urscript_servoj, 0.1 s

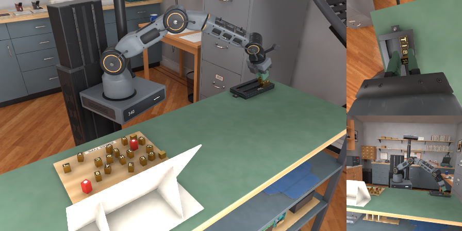R joints -35 51 62 26 45 127, 567 432 935, 14 48 -87, 96 -28 0, 19. Torso joints 469. Base. Camera 975 -764 1442, -53 67 -51, 79 61 -2
servoj([-0.6178, 0.8958, 1.0896, 0.4535, 0.7834, 2.2132])
rq_move(204)
set_torso([0.469])
set_base([0.000, 0.000, 0.0000])

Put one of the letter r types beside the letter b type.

servoj([-0.6179, 0.9155, 1.0913, 0.4625, 0.7651, 2.2003])
rq_move(255)
set_base([0.000, 0.000, -0.0003])
